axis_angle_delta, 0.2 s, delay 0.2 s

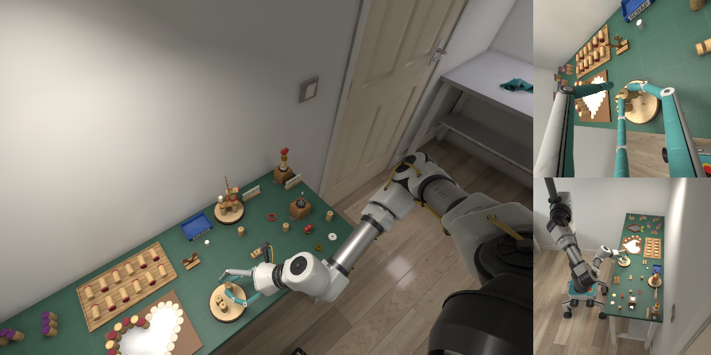R 462 -24 96, 62 41 -67, -56 -37 -74, 27, tips 0 -25 200, 15 9 200, -16 8 201. Base. Camera 163 111 940, 46 -46 -76, -70 -71 0

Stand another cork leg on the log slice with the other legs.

position: 0.0 0.0 -0.5; rotation: 0.12 0.11 0.99 0.5; gripper: 1.2; thumb: 0.0 0.0 0.0; index: -0.7 -0.1 -0.2; middle: 0.8 -0.1 -0.2
